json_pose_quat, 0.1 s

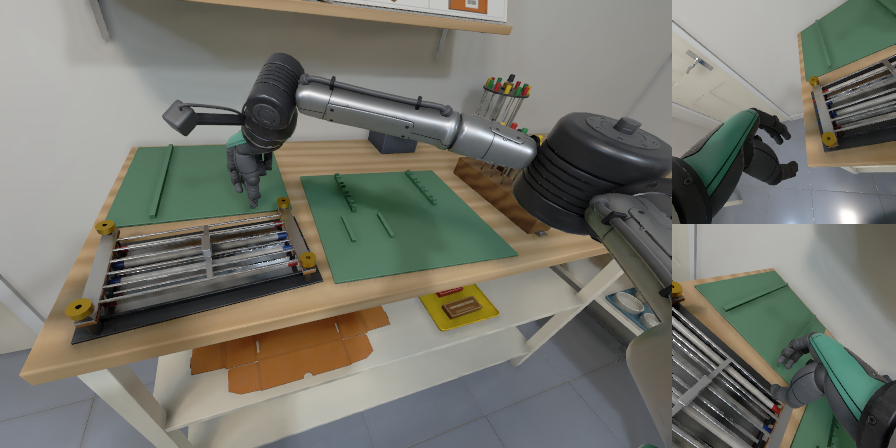R 639 -73 901, 1 0 -100, 98 19 1, 33, tips 15 23 125, 24 71 125, 6 71 126, -10 40 66, -21 39 60. L 462 207 920, 0 -1 -100, -95 -32 0, 35, tips 15 -21 124, 24 -71 126, 6 -72 125, -10 -40 67, -21 -39 60. Base. Head -22 25. Camera 203 -35 1186, 69 -35 -63, -37 -92 10
{"right": {"position": [0.639, -0.073, 0.901], "rotation": [0.003, 0.637, 0.771, 0.003], "gripper": 0.033, "thumb": [0.015, 0.023, 0.125], "index": [0.024, 0.071, 0.125], "middle": [0.006, 0.071, 0.126], "ring": [-0.010, 0.040, 0.066], "little": [-0.021, 0.039, 0.060]}, "left": {"position": [0.462, 0.207, 0.920], "rotation": [0.006, 0.812, -0.584, 0.004], "gripper": 0.035, "thumb": [0.015, -0.021, 0.124], "index": [0.024, -0.071, 0.126], "middle": [0.006, -0.072, 0.125], "ring": [-0.010, -0.040, 0.067], "little": [-0.021, -0.039, 0.060]}, "base": [0.000, 0.000, 0.000], "head": [-0.392, 0.436]}

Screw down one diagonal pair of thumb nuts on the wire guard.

{"right": {"position": [0.640, -0.116, 0.900], "rotation": [-0.001, 0.615, 0.789, -0.002], "gripper": 0.034, "index": [0.024, 0.070, 0.125], "ring": [-0.010, 0.040, 0.065]}, "left": {"position": [0.474, 0.160, 0.905], "rotation": [0.001, 0.882, -0.471, 0.005], "gripper": 0.033, "thumb": [0.015, -0.022, 0.124], "middle": [0.006, -0.070, 0.125], "ring": [-0.010, -0.040, 0.066], "little": [-0.020, -0.039, 0.060]}, "head": [-0.389, 0.435]}
